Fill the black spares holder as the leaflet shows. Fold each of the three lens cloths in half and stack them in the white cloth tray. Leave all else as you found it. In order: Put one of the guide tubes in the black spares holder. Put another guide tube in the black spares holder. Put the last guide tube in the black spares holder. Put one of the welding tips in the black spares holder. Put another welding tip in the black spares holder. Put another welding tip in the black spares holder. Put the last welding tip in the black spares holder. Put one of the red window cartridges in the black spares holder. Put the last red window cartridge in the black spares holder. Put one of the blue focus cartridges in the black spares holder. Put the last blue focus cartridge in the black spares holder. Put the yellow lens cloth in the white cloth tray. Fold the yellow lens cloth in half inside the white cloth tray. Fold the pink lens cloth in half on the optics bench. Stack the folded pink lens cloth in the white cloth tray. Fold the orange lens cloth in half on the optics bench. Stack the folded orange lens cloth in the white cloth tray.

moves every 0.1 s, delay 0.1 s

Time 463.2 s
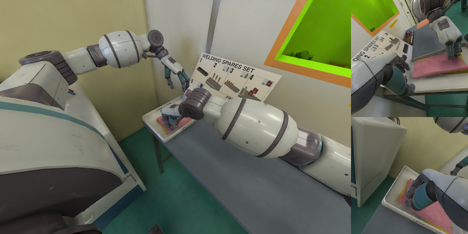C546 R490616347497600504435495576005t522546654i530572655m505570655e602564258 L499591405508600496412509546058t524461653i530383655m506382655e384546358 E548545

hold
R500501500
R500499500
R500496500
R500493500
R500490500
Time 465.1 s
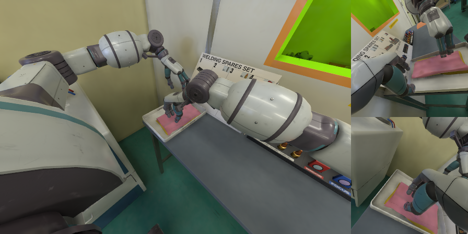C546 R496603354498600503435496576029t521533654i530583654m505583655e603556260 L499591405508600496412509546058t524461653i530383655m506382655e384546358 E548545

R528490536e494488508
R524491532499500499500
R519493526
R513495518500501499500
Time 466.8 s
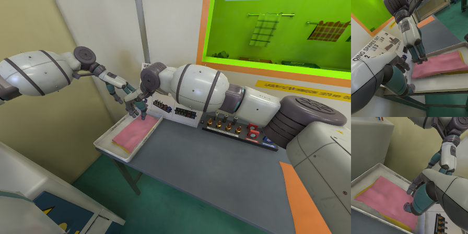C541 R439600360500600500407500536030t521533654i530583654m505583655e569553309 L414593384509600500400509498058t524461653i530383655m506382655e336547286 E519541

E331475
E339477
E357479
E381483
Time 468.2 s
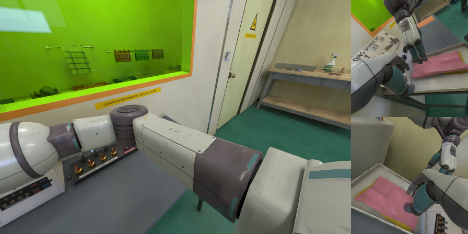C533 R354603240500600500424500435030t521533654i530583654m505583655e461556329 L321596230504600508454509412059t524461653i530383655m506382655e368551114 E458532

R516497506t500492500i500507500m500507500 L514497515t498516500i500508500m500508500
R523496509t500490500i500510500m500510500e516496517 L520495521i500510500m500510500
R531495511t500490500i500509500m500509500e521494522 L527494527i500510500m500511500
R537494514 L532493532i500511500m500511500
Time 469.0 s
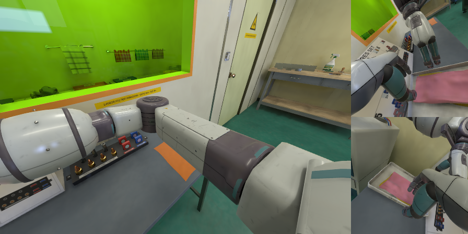C533 R378599248499600500424499435056t521520654i530596654m505596655e477554344 L341591250504600507453508412059t521480653i530401655m506399655e365556121 E458532

R544495519e537496524 L540494538500504500500t500499500i500504500m500504500
R544496520e539499523 L540496537500503500500t500499500i500501500m500501500
R543497522500499500500e542500522 L540498537500503500500i500501500m500501500
R543497523e543500520 L540498537501504500500t500501500
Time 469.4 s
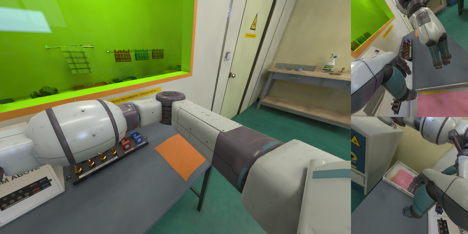C533 R396597256499600500424499435056t521520654i530596654m505596655e493553354 L357589265503600506449507414056t522480653i530404655m506402655e360561132 E458532

R542499524e545500519 L542499536501504500500
R541500525e546500517 L543500535500504500500
R540500526e548500516 L542501535500503500500
R540501527e550500514 L542502535500503500500
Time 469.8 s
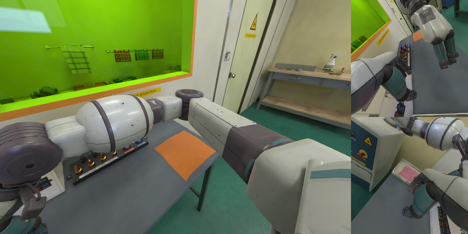C533 R413596265498600500424498435056t521520654i530596654m505596655e511554362 L374589279503600506444506417056t522480653i530404655m506403655e356567146 E458532

R539501528e551500512 L542503535500504500500
R539501529e554500510 L543501535500504500500
R539502529e554502507 L544502535500504500500
R539503529e556500505 L543501534500503500500
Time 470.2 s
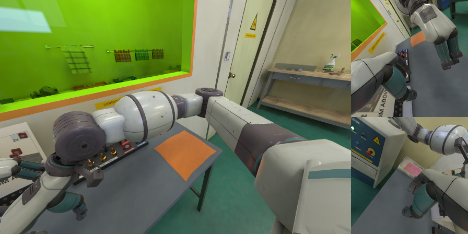C533 R429597276498600500424498435056t521520654i530596654m505596655e533554366 L392590293503600505440506420056t522480653i530404655m506403655e354573164 E458532

R539503529e558499503 L542502534500503500500
R538502529e557498500 L542502535500504500500
R538502529e557499497 L543502535500504500500
R539502529499499500500e558496493 L543502535500504500500
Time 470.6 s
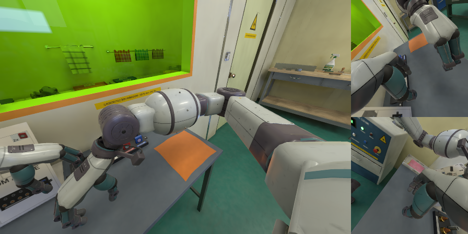C533 R444598288498600500424498435056t521520654i530596654m505596655e556554367 L409590307503600504436505423056t522480653i530404655m506403655e354576183 E458532

R539502529 L542502535500503500500
R539502528 L543502534500503500500
R539502528 L542501534501503501500
R538502529 L542502534501504501500e514501549
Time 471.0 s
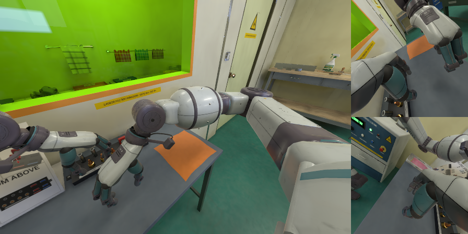C533 R460598299497600498425497434056t521520654i530596654m505596655e580553363 L427591321503600503433504426056t522480653i530404655m506403655e358579204 E458532

R538502528 L543502535500504500500e516499549
R539502528 L543502535500504500500
R539502528 L543502535500503500500
R539503529 L542502534501503500500
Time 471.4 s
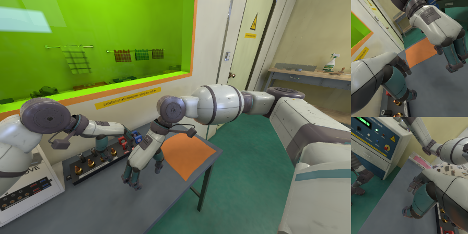C533 R476599310497600498425497434056t521520654i530596654m505596655e602550355 L444592334502600502429503430056t522480653i530404655m506403655e365578224 E458532

R539502529 L542502535501503500500
R539502529 L541504535500504501500e526496544
R538503529 L542507535e527496542
R538505529 L541509535501502500500e528498538
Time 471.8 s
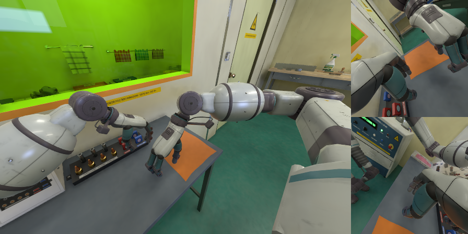C533 R491600322497600498425497434056t521520654i530596654m505596655e620547344 L461593348502600501425502434056t522480653i530404655m506403655e375578243 E458532

R537508529 L540512535
R537509529 L539514535
R536511529 L538518535
R535513529 L537521534
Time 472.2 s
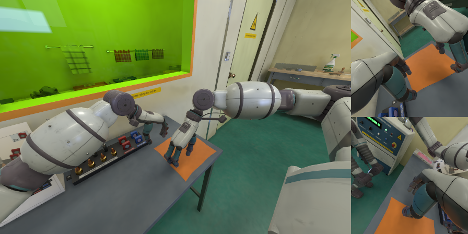C533 R507603333497600498425497434056t521520654i530596654m505596655e633542334 L478598362502600501425502434056t522480653i530404655m506403655e388578258 E458532

R533515529 L534523532
R530516527e513497486 L532523530e529502523
R525515522 L526520526e520489520
R519513518 L521516521e511479516
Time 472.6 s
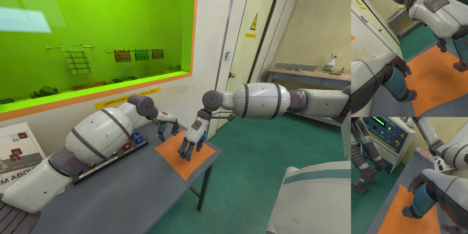C533 R520609344497600498425497434056t521520654i530596654m505596655e640539326 L492607374502600501425502434056t522480653i530404655m506403655e401580269 E458532

R514510513 L514511515e505479511
R509506508 L509508509e503487507
R504503504 L503504505e501494503
R501501501
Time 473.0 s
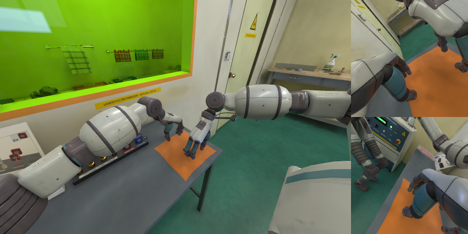C533 R525613349498600498425497434056t521520654i530596654m505596655e642538324 L498611380502600501425502434056t522480653i530404655m506403655e405573275 E458532

hold
hold
hold
R500501500 L501502500e499496501
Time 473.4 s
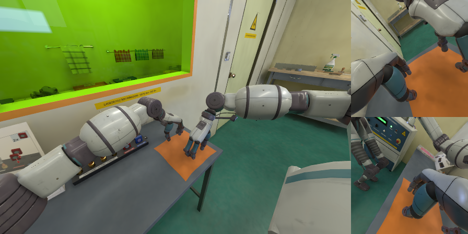C533 R525613349498600498425497434056t521520654i530596654m505596655e642538324 L498611380502600502425503434056t522480653i530404655m506403655e405572275 E458532

R499504500 L501504500e498493501
R499507499 L501507501e498492501
R499509499 L501509502e499493501
R499511499 L501512501e499494501
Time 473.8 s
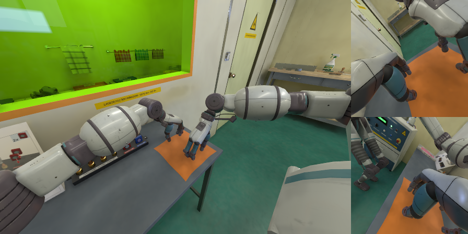C533 R525615349498600498425497434056t521520654i530596654m505596655e641539324 L498613381502600502425503434056t522480653i530404655m506403655e405570275 E458532

R499512499 L501512501e499495501
R499512499 L501513501e499495501
R499510500 L501511501e500494502
R499508500 L500509500
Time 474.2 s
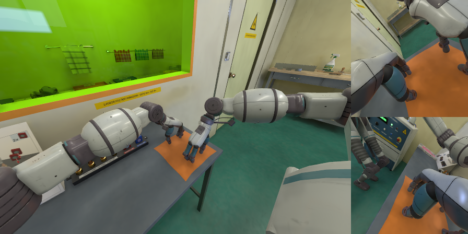C533 R524619348498600498425497434056t521520654i530596654m505596655e641539325 L498618381502600502425503434056t522480653i530404655m506403655e404568276 E458532

R500505500 L500505500
R500503499
L500501500
hold
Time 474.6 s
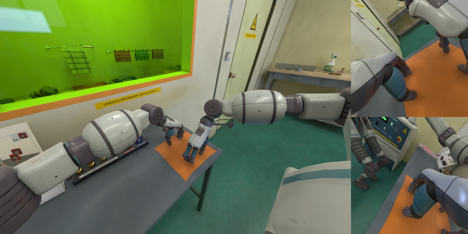C533 R524621348498600498425497434056t521520654i530596654m505596655e640540325 L499620381502600502425503434056t521480653i530404655m506403655e404567276 E458532

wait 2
L500501500
R500501500 L500502500
R500502500
R500503501
R500503501 L500503500
